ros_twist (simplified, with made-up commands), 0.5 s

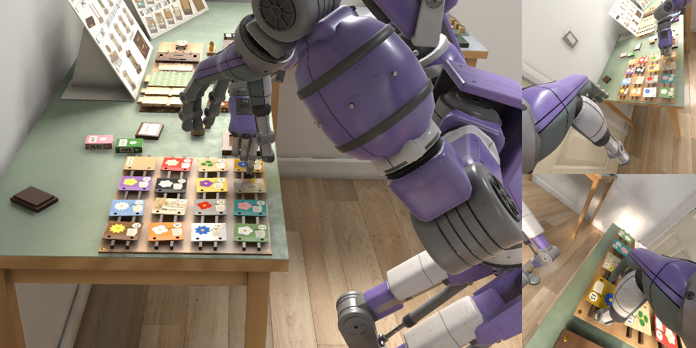R 391 -153 18, 0 2 -100, -2 100 2, 38, tips 15 10 124, 15 83 125, 6 44 74, -10 40 66. L 421 340 322, 0 -1 -100, -67 75 0, 96, tips 15 12 123, 21 -106 124, 4 -106 125, -13 -107 122. Base. Camera 417 1060 676, -4 -87 -49, -100 2 4

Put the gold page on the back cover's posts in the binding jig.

right_twist: {linear: {x: 0.000, y: 0.001, z: -0.005}, angular: {x: 0.00, y: 0.00, z: 0.00}}
right_gripper: {position: 0.020}
right_thumb: {thumb_x: 0.000, thumb_y: 0.007, thumb_z: 0.000}
right_index: {index_x: 0.000, index_y: -0.010, index_z: 0.000}
right_middle: {middle_x: 0.000, middle_y: 0.000, middle_z: -0.009}
right_ring: {ring_x: 0.000, ring_y: 0.001, ring_z: -0.010}
left_twist: {linear: {x: 0.000, y: 0.000, z: 0.000}, angular: {x: 0.00, y: 0.00, z: 0.00}}
left_gripper: {position: 0.096}
left_thumb: {thumb_x: 0.000, thumb_y: 0.000, thumb_z: 0.000}
left_index: {index_x: 0.000, index_y: 0.000, index_z: 0.000}
left_middle: {middle_x: 0.000, middle_y: 0.000, middle_z: 0.000}
left_ring: {ring_x: 0.000, ring_y: 0.000, ring_z: 0.000}
cmd_vel: {linear: {x: 0.000, y: 0.000}, angular: {z: 0.000}}
